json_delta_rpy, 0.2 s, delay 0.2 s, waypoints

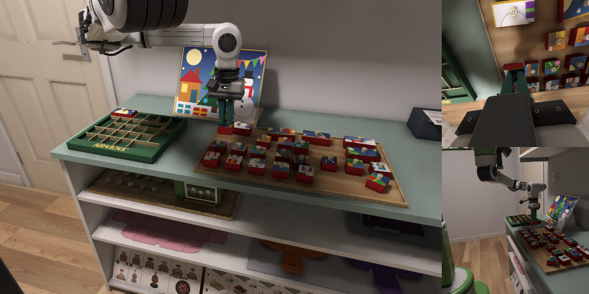R 626 -53 111, 0 0 -100, 4 -100 0, 12. Base. Camera -86 -238 467, 82 23 -52, 27 -96 0

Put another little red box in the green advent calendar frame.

{"arm": {"position": {"x": 42.3, "y": 146.2, "z": 0.3}, "rotation": {"roll": 0.0, "pitch": -0.2, "yaw": 1.2}, "grip": 0.00}, "base": {"forward": 0.2, "left": 0.0, "turn_left": 0.0}}
